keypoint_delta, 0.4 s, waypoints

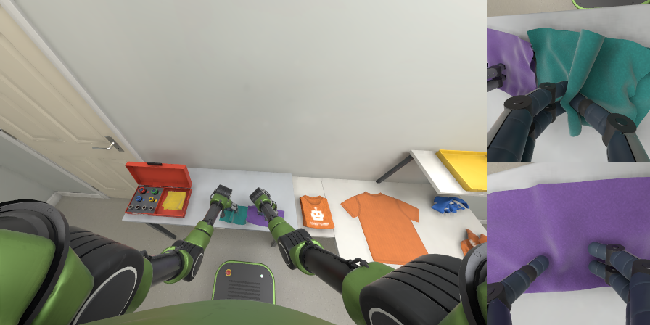R 144 1019 346, -1 100 0, -98 -1 19, 44, tips 0 -31 145, 12 30 146, -12 30 146. L -61 991 357, 47 88 -5, -88 47 11, 0, tips 0 7 147, 12 -6 148, -12 -5 148. Base. Camera 1036, 0 81 59, 100 0 0

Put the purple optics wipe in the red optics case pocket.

R484502502479499506522500497t500513499i500488499m500488499 L500500500496502501504498500t500479488i500517492m500518491 B500500500
